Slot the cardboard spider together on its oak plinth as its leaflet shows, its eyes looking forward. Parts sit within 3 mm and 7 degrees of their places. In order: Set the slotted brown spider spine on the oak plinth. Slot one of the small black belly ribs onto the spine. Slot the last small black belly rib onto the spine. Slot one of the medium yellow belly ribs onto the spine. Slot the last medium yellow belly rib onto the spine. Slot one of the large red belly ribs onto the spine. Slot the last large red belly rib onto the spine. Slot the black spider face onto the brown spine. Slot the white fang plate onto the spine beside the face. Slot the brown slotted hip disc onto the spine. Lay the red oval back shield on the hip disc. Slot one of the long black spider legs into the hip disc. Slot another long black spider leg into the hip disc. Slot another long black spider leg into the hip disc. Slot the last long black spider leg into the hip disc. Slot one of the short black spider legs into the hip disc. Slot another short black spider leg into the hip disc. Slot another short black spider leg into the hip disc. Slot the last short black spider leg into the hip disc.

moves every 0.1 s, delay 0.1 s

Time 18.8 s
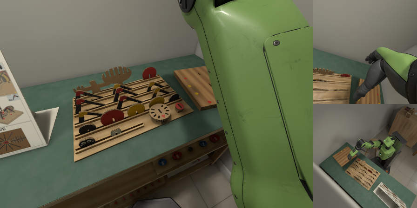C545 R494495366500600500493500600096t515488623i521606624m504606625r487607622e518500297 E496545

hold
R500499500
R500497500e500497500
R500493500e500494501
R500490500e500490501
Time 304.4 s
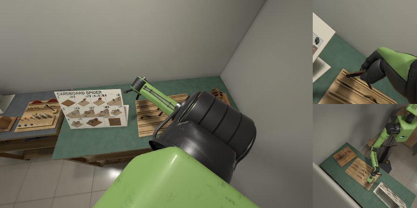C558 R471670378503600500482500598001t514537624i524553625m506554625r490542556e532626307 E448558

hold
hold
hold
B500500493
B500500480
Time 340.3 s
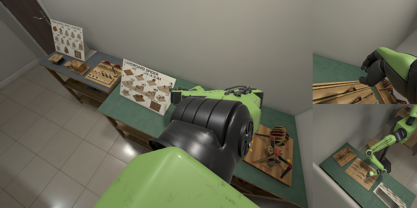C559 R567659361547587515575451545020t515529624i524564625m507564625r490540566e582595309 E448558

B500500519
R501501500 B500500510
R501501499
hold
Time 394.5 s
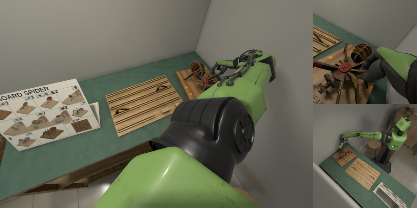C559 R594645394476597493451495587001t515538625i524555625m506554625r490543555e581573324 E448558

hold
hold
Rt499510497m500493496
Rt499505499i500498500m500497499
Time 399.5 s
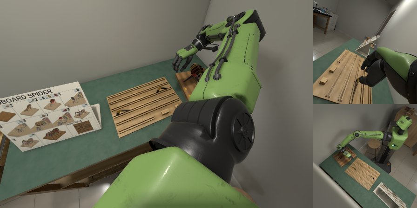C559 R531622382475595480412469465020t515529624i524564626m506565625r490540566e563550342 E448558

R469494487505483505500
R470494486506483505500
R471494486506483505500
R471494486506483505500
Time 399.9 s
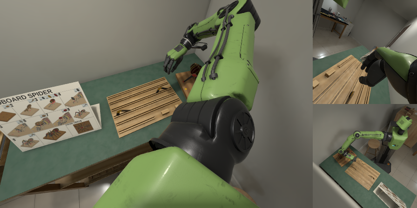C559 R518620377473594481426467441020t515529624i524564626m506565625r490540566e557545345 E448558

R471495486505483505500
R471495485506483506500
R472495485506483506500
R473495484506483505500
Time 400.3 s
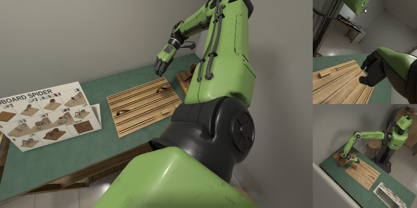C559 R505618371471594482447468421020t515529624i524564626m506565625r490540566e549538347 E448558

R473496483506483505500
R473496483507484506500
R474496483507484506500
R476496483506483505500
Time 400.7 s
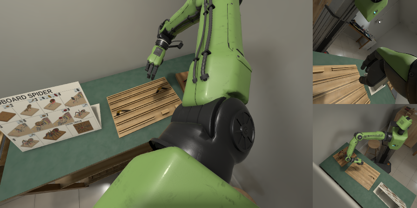C559 R493616364468593483471473408020t515529624i524564626m506565625r490540566e539532349 E448558

R476496483507483505500
R476496483507484505500
R477495483507484505500
R480496484506485505500
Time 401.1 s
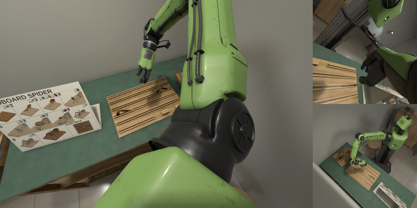C559 R482614356465592484497482402020t515529624i524564626m506565625r490540566e528525348 E448558

R483496485506486505500
R486497488505489504500
R490498491504491503500
R495499495
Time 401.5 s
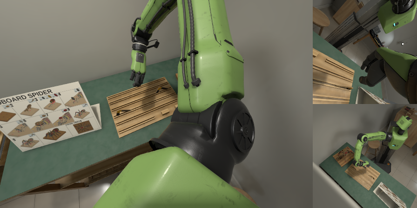C559 R474613350462591485519492402020t515529624i524564626m506565625r490540566e519519347 E448558

hold
R500500500500500500500
hold
B500500501
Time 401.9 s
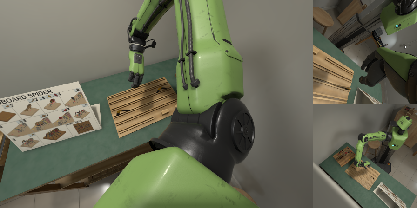C559 R472613349462591485523493403020t515529624i524564626m506565625r490540566e517518346 E448558

B500500511
B500500528
B500500545
R498500499 B500500553
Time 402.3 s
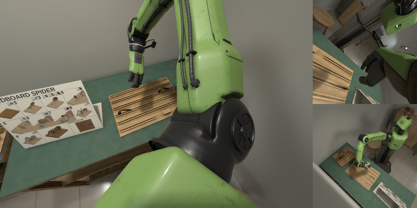C559 R472613349462591485523494403020t515529624i524564626m506565625r490540566e517518346 E448558

B500500553
R499499499 B500500542
B500500524
R502500500
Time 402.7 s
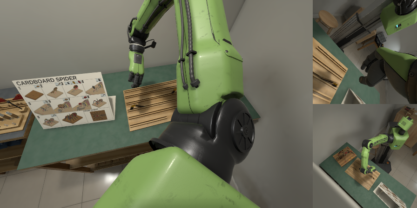C559 R473613349462591485523493403020t515529624i524564626m506565625r490540566e518518346 E448558

hold
hold
hold
hold
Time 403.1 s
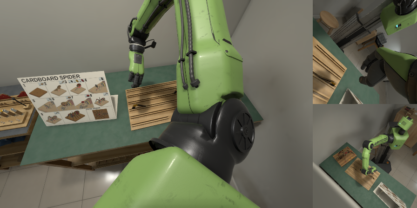C559 R472613349462591485523493403020t515529624i524564626m506565625r490540566e517518346 E448558

hold
R500503500e500503500
R500509500e500509500
R500515500e500516500
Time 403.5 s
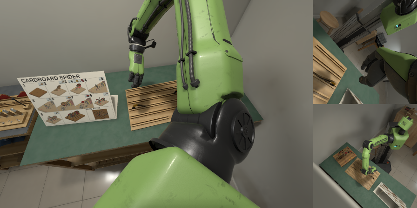C558 R473613349462591485523493403020t515529624i524564626m506565625r490540566e518518346 E448558

R500521500e500520500
R500526500e499523501
R499526500e499524501
R499524500e499522500
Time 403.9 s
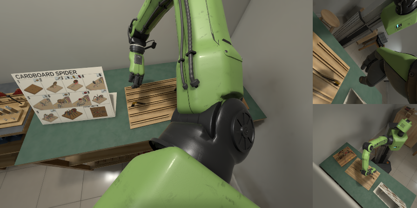C559 R473614349462591485523494403020t515529624i524564626m506565625r490540566e517518346 E448558

R499523500e499522500
R499522500e500522500
R499523500e500522500
R499522500e500522500
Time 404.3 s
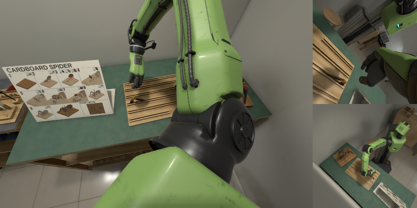C559 R473614349462591485523494403020t515529624i524564626m506565625r490540566e517518346 E448558

R499522500e500522500
R499522500e500522500
R499523500e500522500
R499523500e500522500
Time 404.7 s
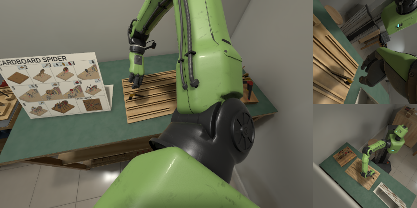C559 R473614349462591485523494403020t515529624i524564626m506565625r490540566e517518346 E448558

R500521500e500522500
R500517500e501520499
R499512500e501515499
R499506499
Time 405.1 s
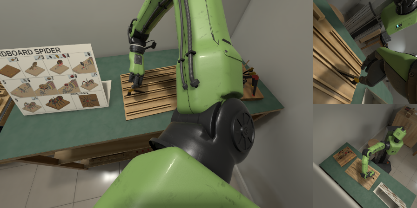C559 R473613349462591485523493403020t515529624i524564626m506565625r490540566e517518346 E448558

R500502499
hold
hold
hold
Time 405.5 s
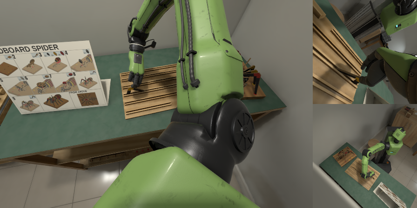C558 R472613349462591485523493403020t515529624i524564626m506565625r490540566e518518346 E448558

R498506500502499500500
R496510499504499500500
R496508499
hold
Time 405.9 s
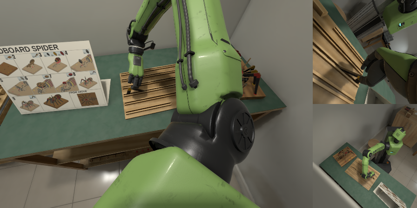C559 R472615349462592488524497403020t515529624i524564626m506565625r490540566e516518346 E448558

R500500500500500500500
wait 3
R499500500
hold
hold
R499502500500500500500
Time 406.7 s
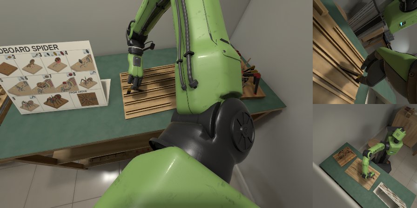C559 R471616349462592488524497403020t515529624i524564626m506565625r490540566e515518346 E448558

R499506500
R500509500
R500507500e499506500
hold
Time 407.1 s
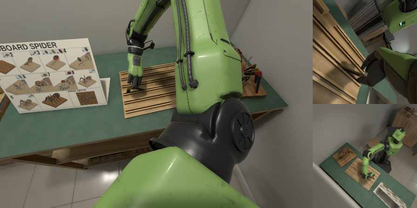C559 R471615349462592488524497403020t515529624i524564626m506565625r490540566e515518346 E448558

hold
R500500500
hold
hold
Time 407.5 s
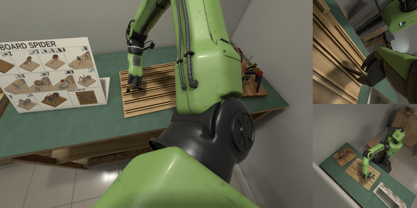C559 R471615349462592488524497403020t515529624i524564626m506565625r490540566e515518346 E448558

R500505499501500500500
R500510499502500500500
R500511499
R500509499501499499500
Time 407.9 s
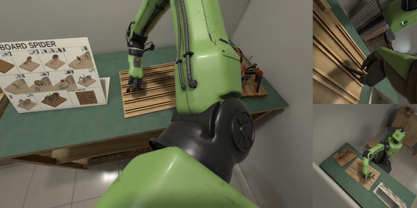C559 R471617349462592489524499403020t515529624i524564626m506565625r490540566e515519346 E448558

hold
R500501500501500500500
hold
hold
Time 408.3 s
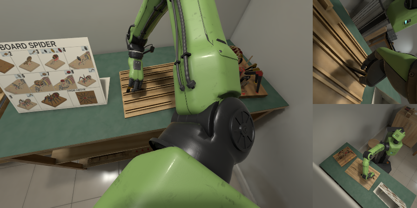C559 R471620349463592490524500403020t515529624i524564626m506565625r490540566e514519346 E448558

Rt500503500i499495500m500496500
Rt500504500i499494500m500495500
Ri500494500
Rt500503500i500494499m500495500
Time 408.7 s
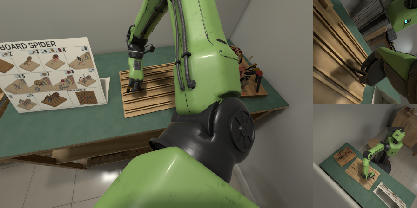C559 R471620349463592491524500403015t515531624i524561626m506562625r490540566e514519346 E448558

Rt500503500i500494499m500495500
Rt500503500i500494500m500495500
Rt500503500m500495500
Rt500499500i500501500m500495500
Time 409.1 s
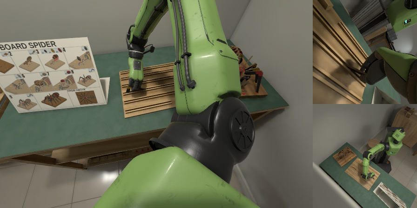C559 R471620349463592491524500403005t515535624i524554625m506556625r490540566e514519346 E448558

R500500500t500502499i499498499m500499499
Rt500507498i499496498m500499498r500500498
Rt501513497i499494498m500498498r500500497
Rt501511497m500497498
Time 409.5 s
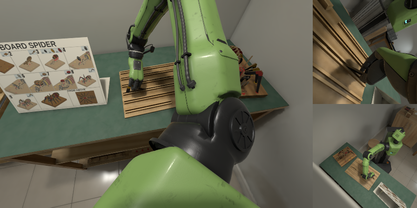C559 R471620349463592491524500403004t515535624i524553625m506553625r490540565e514519346 E448558

Rt501510497i498493498m500496498r500500497
Rm500495498r500500497
hold
Rr500500497
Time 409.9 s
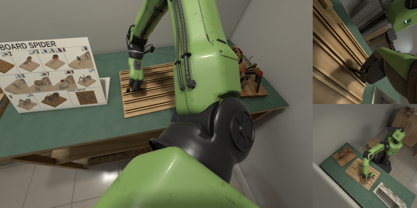C559 R471620349463592491524500403002t516537624i524553626m506554625r490540561e514519346 E448558

hold
Rm499496498r500501497
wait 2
R500498500r500501499
R500494500
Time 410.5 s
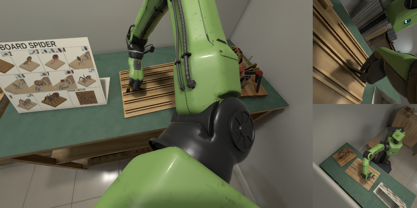C559 R471620349463592491524500403002t515536624i523553626m506553625r490541557e514519346 E448558

R500490500e500490500
R500486500r500501499e501487500
R500482500e501483500
R500478499e501479500
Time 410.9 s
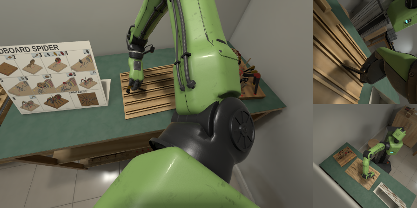C559 R471620349463592491524500403002t515536624i523553626m506553625r490542556e514519346 E448558

R500475499e501477500
R500472500e502476499
R500472500e502476499
R501475500e501477500
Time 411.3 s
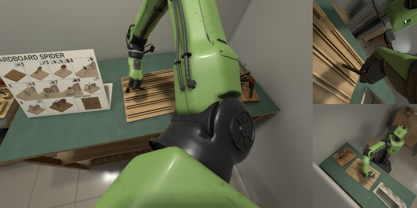C559 R471619349463592490524500403002t515536624i523553626m506553625r490543556e514519346 E448558

R501477499e500478500
R501478499t501511497m500497499e500479500
R501477499e500478500
R501478500e500479500
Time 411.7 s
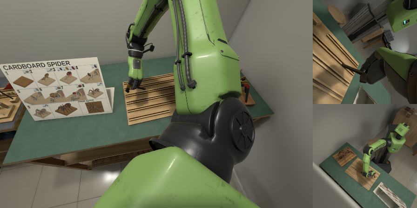C559 R471619349463592490524500403002t515536624i523553626m506553625r490543556e514519346 E448558

R501477500e500478500
R501477500e500478500
R501477499e501478500
R501477499e501478500
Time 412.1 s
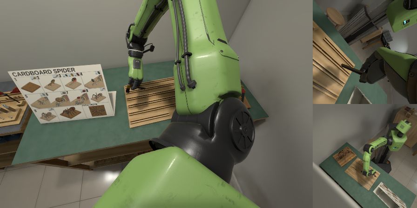C559 R471619349463592490524499403002t515537624i523553626m506554625r490543556e514519346 E448558

R501477500e500478500
R501477500e500478500
R501476499e500477500
R501476499e500477500
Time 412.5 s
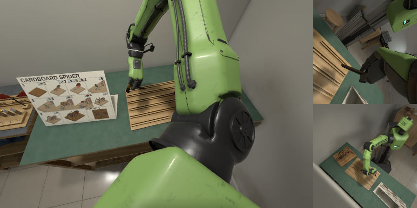C559 R471619349463592490524499403002t515537624i523553626m506554625r490543556e514519346 E448558

R501476500e501477500
R501478500e500478500
R501476500e500477500
R501477499e500478500
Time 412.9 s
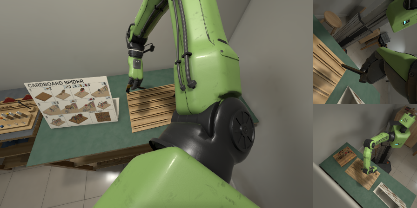C559 R471619349463592490524499403002t515537624i523553626m506554625r490543556e514519346 E448558

R500477499e500478500
R501477499e500478500
R501476500e500478500
R501479500e500479500
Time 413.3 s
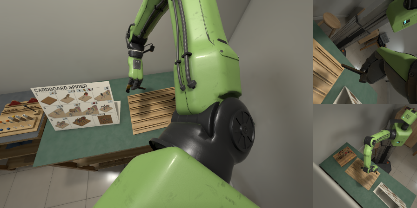C559 R471619349463592490524499403002t515537624i523553626m506554625r490543556e514519346 E448558

R501483500e499480501
R501488499e499486501
R500492499
R499496500
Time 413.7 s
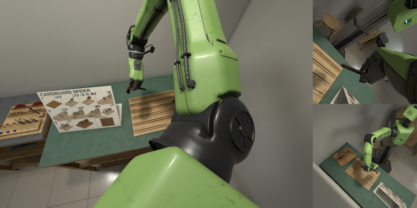C558 R471621349463592491524500403002t515537624i523553626m506554625r490543556e514520346 E448558

hold
R500499500500500500500
R500499500
hold
hold
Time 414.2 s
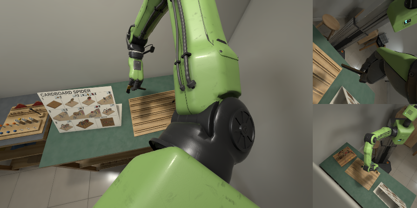C559 R471620349463592491524500403002t515537624i523553626m506554625r490543556e514519346 E448558

R504503504500505500500
R509509509500511501500
R513513514500515501500
R516515517500517501500
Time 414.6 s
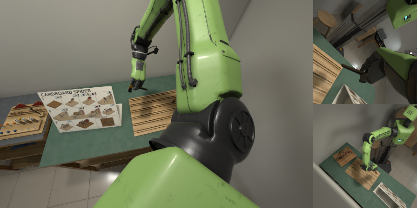C558 R474622352461592494514500401002t515537624i523553626m506554625r490543556e518521348 E448558

R517516517500518501500
R516516516500519501500
R516516515500519501500
R516515515501519501500
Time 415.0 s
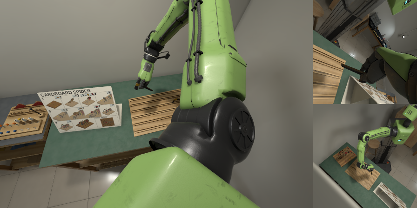C559 R481629359460591505486499401002t515537624i523553626m506554625r490543556e531529349 E448558

R516516516501519501500
R516516515500518501500
R516517514500518501500
R515516514501519501500t502510496i499493497
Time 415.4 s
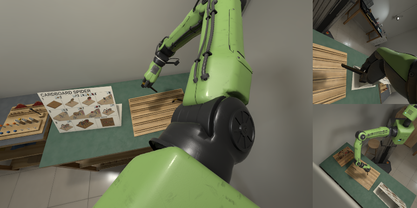C559 R488637366461591516459499409002t515537624i523553626m506554625r490543556e543536349 E448558

R515516514501519501500
R515516513502519501500
R515517512502518500500
R515517512502519500500
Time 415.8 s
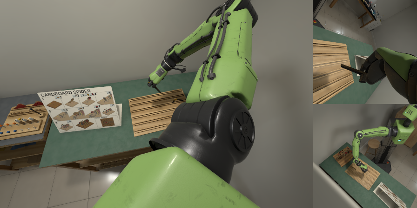C559 R495644373466590528435499424002t515536624i524552625m506554625r490543556e555544346 E448558

R515516511502519500500
R514516510502518500500
R514516510502518500500
R514516509502519500500
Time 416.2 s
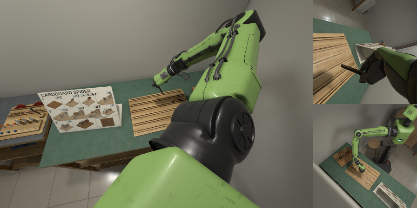C559 R502651378476589539417501445002t515536624i524552625m506554625r490543556e564551342 E448558

R514515508503519500500
R514515508503519499500
R514514507503518499500
R514513507503518499500
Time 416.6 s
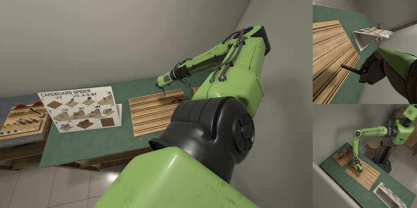C559 R509658382489587547404503471002t515536624i524552625m506554625r490543556e571558337 E448558

R514513506503519499500
R514512505503519499500
R515511504503518498500t503510497
R515510503503518498500
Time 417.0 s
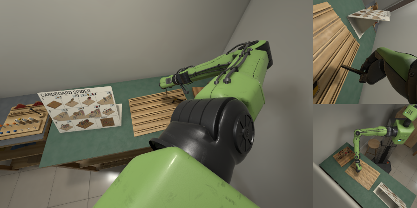C559 R516663385504585552400506499002t515536624i524552625m506554625r490543556e576566331 E448558

R515509503503518498500
R516508503503519498500
R516507501502519498500
R516507501502518498500
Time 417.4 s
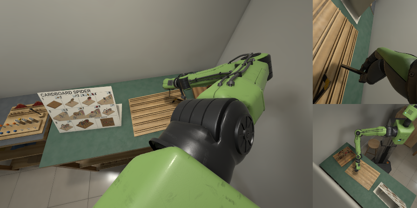C559 R524667386522583551404508527002t516536624i524552625m506554625r490543556e580572326 E448558

R517506501503518497500
R517505500503518497500
R516504500502518497500
R518504499502519497500
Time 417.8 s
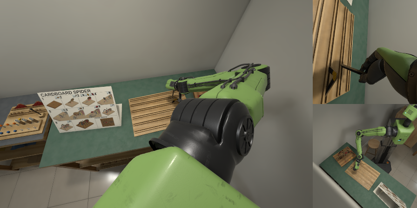C559 R532669386538580546415511552002t516536624i524552625m506554625r490543556e581579321 E448558

R519503499502519497500
R520502499502518497500
R523502498502518497500
R526502497502519496500
